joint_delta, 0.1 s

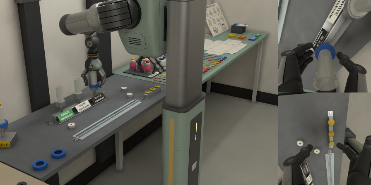R joints 98 82 -125 129 -68 -16 -46, 314 -384 139, -2 0 -100, -100 0 2, 66, tips 0 -43 145, 23 103 129, 0 41 146, -23 102 129. L joints 76 -12 -100 59 -76 -8 8, 498 -123 106, 1 0 -100, 89 45 1, 66, tips 0 43 145, 23 -40 146, 0 -41 147, -23 -41 147. Torso joints 795. Base. Camera -738 1305 806, 51 -77 -38, -84 -55 -1

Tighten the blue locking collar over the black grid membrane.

R500500500500500500500499t500501500i500500500m500500500r500500500 L499498501496496500759500t500500500i500500500m500499499r500500500 B500500500
